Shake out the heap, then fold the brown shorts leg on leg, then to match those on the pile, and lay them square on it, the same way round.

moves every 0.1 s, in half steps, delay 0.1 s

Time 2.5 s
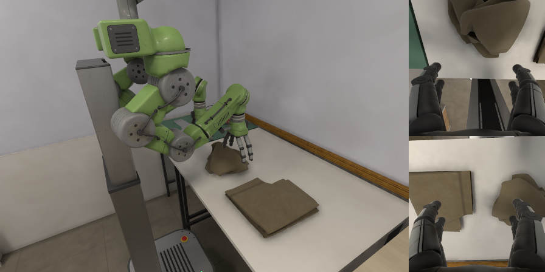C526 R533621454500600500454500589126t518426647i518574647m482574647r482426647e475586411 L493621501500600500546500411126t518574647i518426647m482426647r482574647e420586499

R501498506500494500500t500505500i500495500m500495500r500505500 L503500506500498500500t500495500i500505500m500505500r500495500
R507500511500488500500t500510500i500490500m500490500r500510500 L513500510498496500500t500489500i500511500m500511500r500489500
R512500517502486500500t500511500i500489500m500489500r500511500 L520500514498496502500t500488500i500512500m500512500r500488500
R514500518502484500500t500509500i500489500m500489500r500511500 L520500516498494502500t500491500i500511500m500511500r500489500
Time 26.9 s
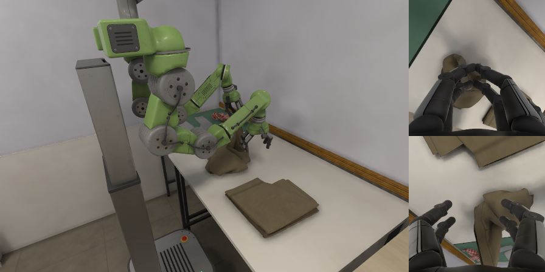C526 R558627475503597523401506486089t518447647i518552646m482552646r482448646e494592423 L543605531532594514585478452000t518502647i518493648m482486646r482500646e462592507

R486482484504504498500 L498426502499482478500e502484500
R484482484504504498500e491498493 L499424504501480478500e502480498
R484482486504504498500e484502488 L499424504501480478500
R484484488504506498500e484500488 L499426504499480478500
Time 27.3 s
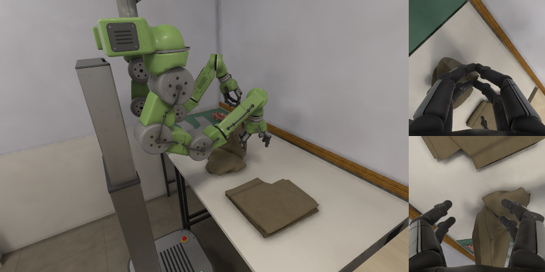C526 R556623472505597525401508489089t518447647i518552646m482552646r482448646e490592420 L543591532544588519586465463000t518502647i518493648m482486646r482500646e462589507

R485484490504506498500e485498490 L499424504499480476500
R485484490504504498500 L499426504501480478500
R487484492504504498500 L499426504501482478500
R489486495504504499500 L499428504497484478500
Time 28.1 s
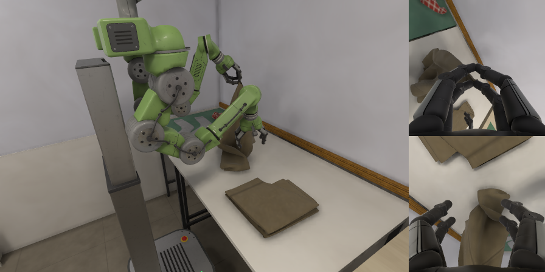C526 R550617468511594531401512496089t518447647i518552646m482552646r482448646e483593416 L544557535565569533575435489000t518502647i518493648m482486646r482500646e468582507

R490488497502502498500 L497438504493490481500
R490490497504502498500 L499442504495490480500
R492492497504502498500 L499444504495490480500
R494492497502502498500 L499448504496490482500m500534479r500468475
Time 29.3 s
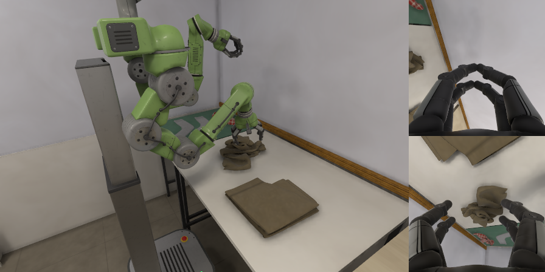C526 R547612467517592536402518502089t518447647i518552646m482552646r482448646e479595413 L545524538579546541547412509000t518506646i518494647m482489645r482501644e479569509

R498496500 L496474502499496490500r500499500
L496484502
Lt500498499
Lr500498499
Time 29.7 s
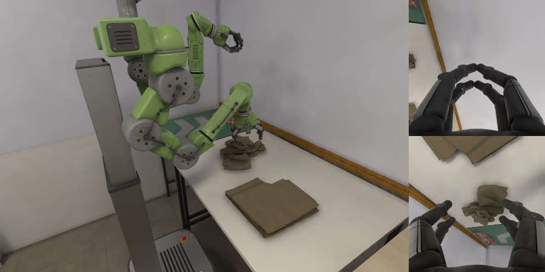C526 R547611467519591536402519504089t518447647i518552646m482552646r482448646e478596413 L545519539580542542541410512000t518506646i518494647m482488645r482502645e481567509

Li500504498m500502499
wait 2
R496498499 Lr500498499
hold
R496498499 Lr500497499
Lm500503499
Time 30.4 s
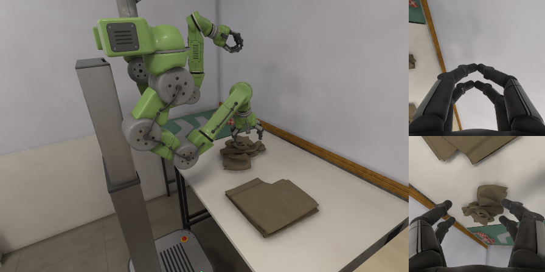C526 R546611467519591536402519503089t518447647i518552646m482552646r482448646e478595413 L545519539580542542541410512000t518507646i518494646m482488645r482502645e481568509

hold
hold
L500510498498498502500t500501499i500500499m500501500r500501500
L502524498495498505500t500513501i500487501m500491501r500513502
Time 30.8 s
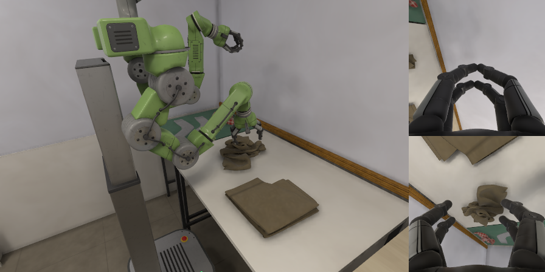C526 R546611467519591536402519503089t518447647i518552646m482552646r482448646e478595413 L545519539580542543541410512000t518507646i518494646m482488645r482502645e481568509

L502536500493498507500t500523500i500474501m500482501r500527502
L502542502493498509500t500527500i500472501m500479501r500529501
L504548501491498509500t500517499
L506554501489496511500t500507500i500492499
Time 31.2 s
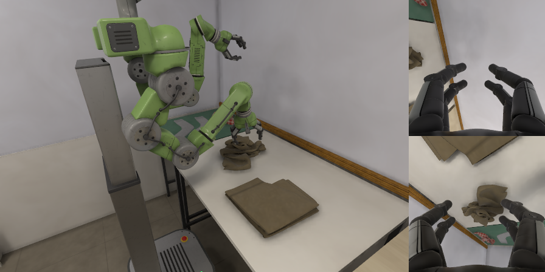C526 R546611467519591536402519503089t518447647i518552646m482552646r482448646e478595413 L546528539577549541546413517048t518532646i518469648m482471647r482528647e479570509

L508560499488496514500
L508568499488496514500
L508574501486496516500t500499500
L510578501486496516500
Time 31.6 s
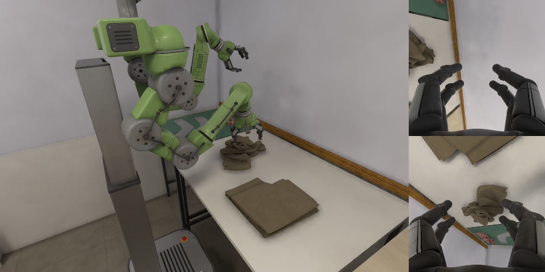C526 R546611467519591536402519503089t518447647i518552646m482552646r482448646e478595413 L548542539570560539554420527055t518536646i518465647m482466647r482534646e477575509

L510580501484494516500i500501500
L510584501484494518500
L510586501484494520500t500499500
L512588500482494520500i500501500
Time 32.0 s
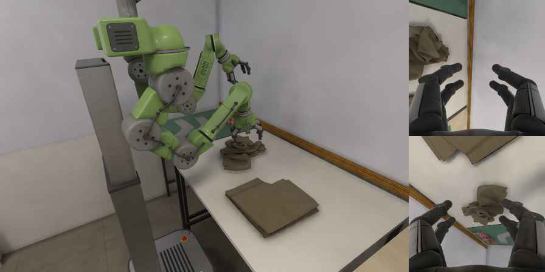C526 R546611467519591536402519503089t518447647i518552646m482552646r482448646e478595413 L551562539559573533563432538054t518535646i518465647m482466647r482534646e475581509

Re500502500 L512590500482494518500e493516505
L512590498482494518500
L510590499482494520500
L510588499484492520500
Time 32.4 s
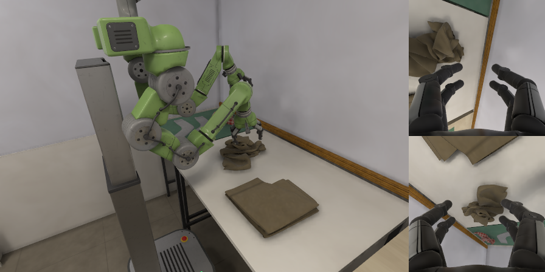C526 R546611467519591536402519503089t518447647i518552646m482552646r482448646e478596413 L554582539546585525570448549053t518534646i518466647m482466647r482534646e474584510

L510586501486492520500
L512586500486492520500
L510582501486490520500
L510578499488492518500
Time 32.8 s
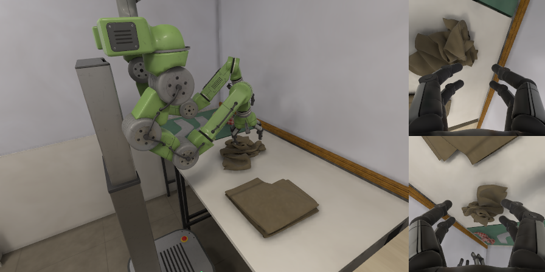C526 R546611467519591536402519503089t518447647i518552646m482552646r482448646e478596413 L556602539530594518573466559053t518534646i518466647m482466647r482534646e476587512

L510574499488492516500
L508570499488492516500
L506564499490494515500
L506560499490494513500
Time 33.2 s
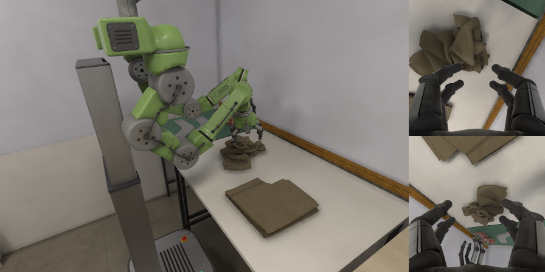C526 R546611467519591536402519503089t518447647i518552646m482552646r482448646e478596413 L558619539516598510573482566053t518534646i518466647m482466647r482534646e480589513

L506554499492494513500
L506548499493494511500
L504540498493496509500
Re496488499 L502536500493496509500e509500505
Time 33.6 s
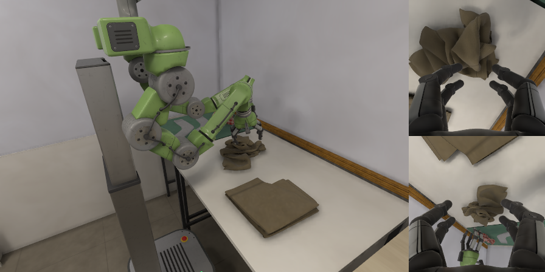C526 R546611467519591536402519503089t518447647i518552646m482552646r482448646e478596413 L560631539505600504571494570053t518534646i518466647m482466647r482534646e484589515

L502530500495496507500e517502506
L502522500497498504500e513500504
L500512500498498502500e506498503
R498498500 L498502500e502498502
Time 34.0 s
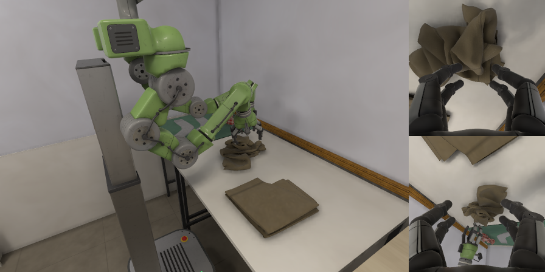C526 R546611467519591536402519503089t518447647i518552646m482552646r482448646e477595413 L560637538500600500570500572053t518534646i518466647m482466647r482534646e488589516

Le502500500
hold
Lt500498500i500503500m500502500r500498500
L498504498t500497499i500505499m500505499r500495499
L498512498t500490498i500515497m500515497r500485497
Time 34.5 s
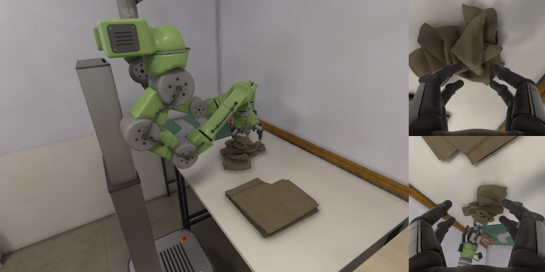C526 R546611467519591536402519503089t518447647i518552646m482552646r482448646e477595413 L560637538500600500569500572052t518534646i518466647m482466647r482534646e488589516

L500520498t500499500i500503500m500503500r500498500
L500528500500498498500i500496501m500496501r500504501
L500534498500496498500
L500538498500496500500t500501501
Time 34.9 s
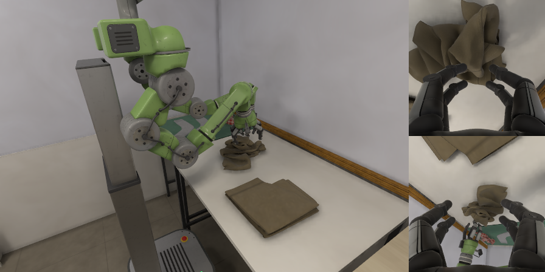C526 R546611467519591536402519503089t518447647i518552646m482552646r482448646e477595413 L561642538500600500569500573042t518530646i518473646m482472646r482528646e487590516

L500538498
L500538498500498498500
L500534498500496498500
L498530500
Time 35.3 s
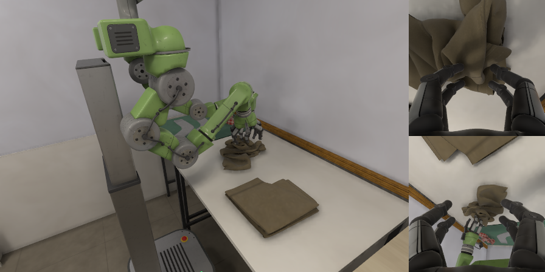C526 R546611467519591536402519503089t518447647i518552646m482552646r482448646e477595413 L561651538500600500567500574047t518531647i518468647m482469646r482531646e487592516

L498522500
L498516498
L500506498
L498502500
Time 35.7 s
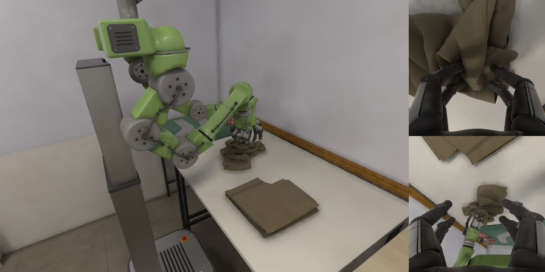C526 R546611467519591536402519503089t518447647i518552646m482552646r482448646e477595413 L561656538500600500566500575047t518531647i518468647m482468646r482531646e487593516

hold
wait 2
L500504500t500495500i500505500m500505500r500495500
L502512500
L502514500t500495500i500505500
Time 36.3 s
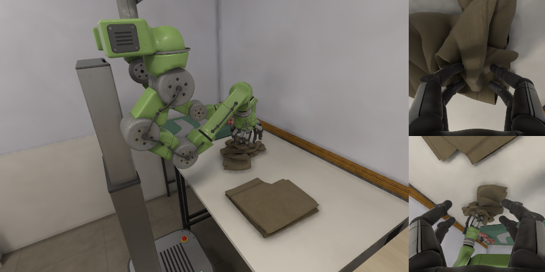C526 R546611467519591536402519503089t518447647i518552646m482552646r482448646e477595413 L561657538500600500566500575045t518530647i518469647m482469646r482531646e487593516

L500512500t500495500i500505500m500505500r500496500
L500506500t500495500i500505500r500496500
Lt500495500i500505500m500505500r500496500
Lt500494500i500505500m500505500r500496500
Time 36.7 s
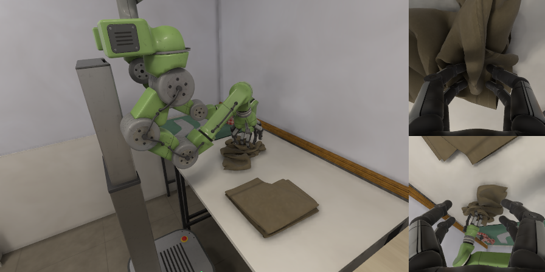C526 R546611467519591536402519503089t518447647i518552646m482552646r482448646e477595413 L562660538500600500566500575033t518523647i518475647m482475646r482525646e488592516

Lt500494500i500505500m500505500r500496500
Lt500494500i500505500m500505500r500496500
L498500500t500494500i500506500m500505500r500496500
Lt500494499m500505500r500496500
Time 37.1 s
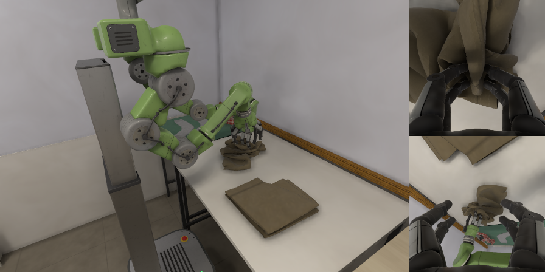C526 R546611467519591536402519503089t518447647i518552646m482552646r482448646e477595413 L562660538500600500566500575022t518517647i518479647m482481646r482520646e488592516

Lt500494499i500506499m500505500r500496500
Lt500494499i500506499m500505500r500496500
Lt500495500i500506499m500505500r500496500
Lt500495500i500506500m500505500r500495500
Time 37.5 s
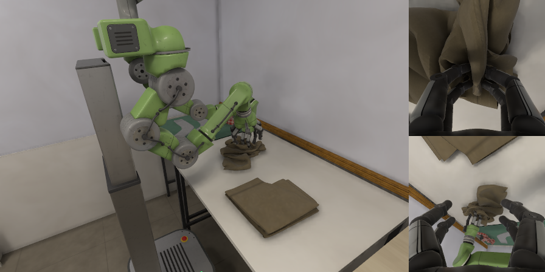C526 R546611467519591536402519503089t518447647i518552646m482552646r482448646e477595413 L562660538500600500566500575011t518510647i518483647m482486647r482516646e488592516

Lt500495500m500505500r500495500
Lt500494500i500506500m500506500r500495500
Lt500494499i500507499m500506500r500495500
Lt500494499i500508499m500506500r500495500
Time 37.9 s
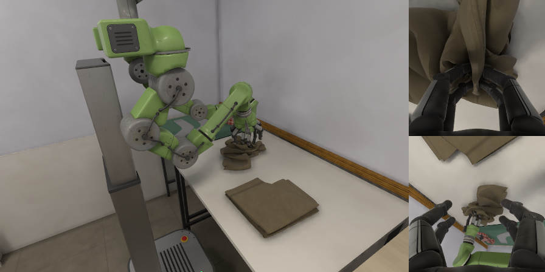C526 R546611467519591536402519503089t518447647i518552646m482552646r482448646e477595413 L562660538500600500566500575005t518506648i518486648m482491647r482511647e488593516

Lt500497498i500504498m500507499r500494499
Lm500508498r500492499
Lm500505498
Lt500487495i500519493m500518491r500483492
Lt500478488i500532483m500532480r500470481
Lt500471481i500541473m500541469r500461471
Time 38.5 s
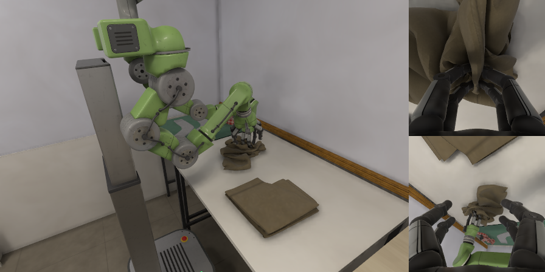C526 R546611467519591536402519503089t518447647i518552646m482552646r482448646e477595413 L562660538500600500566500575002t518505648i518487648m482493649r482509648e488593516

L496498501m500541470r500461472
L496490501i500541474r500461473
L496480501500500498500
L496474499502500498500
L496472499502500498500
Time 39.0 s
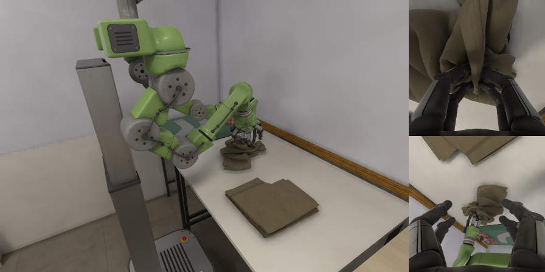C526 R546611467519591536402519503089t518447647i518552646m482552646r482448646e477595413 L562658538501600500566500575001t518504647i518487647m482493648r482509648e487593516

L496466501501500496500
L494462501
L496458499502502498500
L496456501502502498500
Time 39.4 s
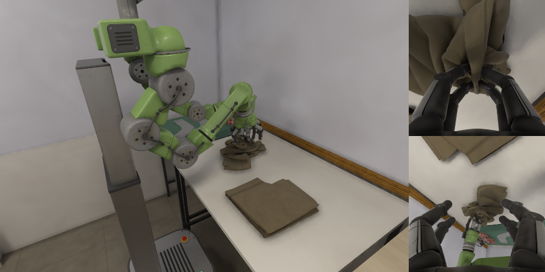C526 R546611467518591536402519503089t518447647i518552646m482552646r482448646e477595413 L561651538503600501566497575001t518504647i518487647m482493648r482509648e485594516

L494452501503502496500
L494446501
L492442499502502498500
L492440501501502496500
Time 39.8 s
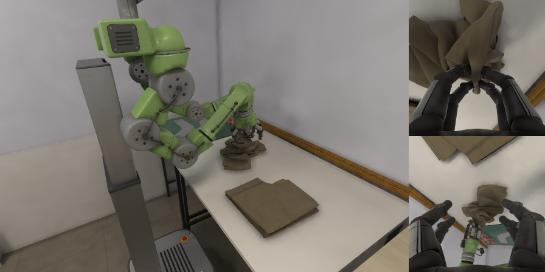C526 R546611467518591536402518503089t518447647i518552646m482552646r482448646e477595413 L561640538506600503567494574001t518504647i518487647m482493648r482509648e484593515

L492438501503502496500
L492434501503502496500
L492432501503502496500
L492428501503502496500
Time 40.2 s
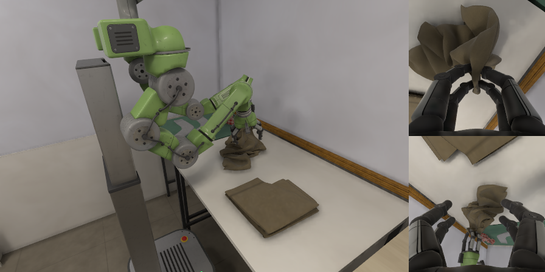C526 R546611467518591536402519503089t518447647i518552646m482552646r482448646e477595413 L559627538510599505568489573001t518504647i518488647m482493648r482509648e483591515

L490428499505502493500
L490424499507502489500
L488422502508504487500
L486420502510504487500
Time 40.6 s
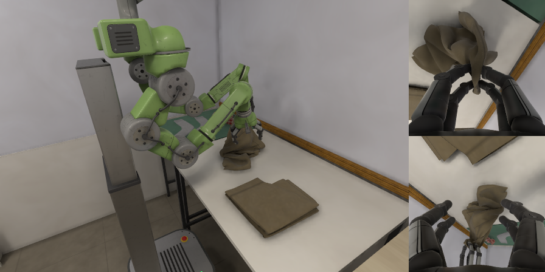C526 R546611467518591536402518503089t518447647i518552646m482552646r482448646e477595413 L558611539517598509568482571001t518504647i518488647m482493648r482509648e482586514

L486420502510502485500
L486420502510502485500i500540474
L486418502510504485500m500540471
L486418502510504485500
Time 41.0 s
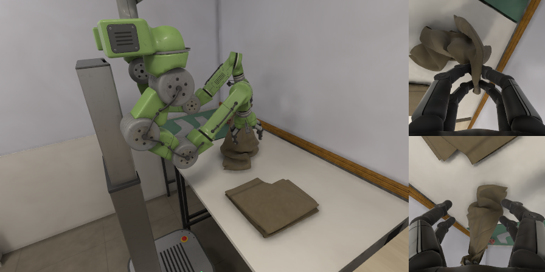C526 R546611467518591536402518503089t518447647i518552646m482552646r482448646e477595413 L556593539529595515567469568001t518504647i518488647m482494648r482510648e479581513

L486420502508504487500
L486420502510502487500
L486420502510502485500
L488422500510504485500
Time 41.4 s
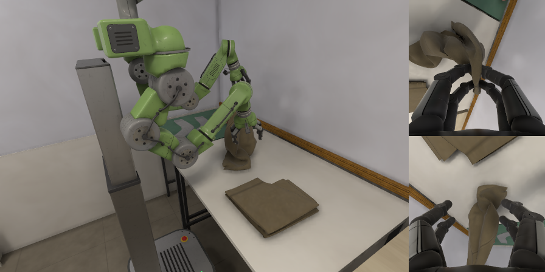C526 R546611467518591536402519503089t518447647i518552646m482552646r482448646e477595413 L554576540540589521564456563001t518504647i518488647m482494648r482510648e477575512

L490424499510502485500
L490426501510502485500
L490428501512502484500
L490432499512502484500
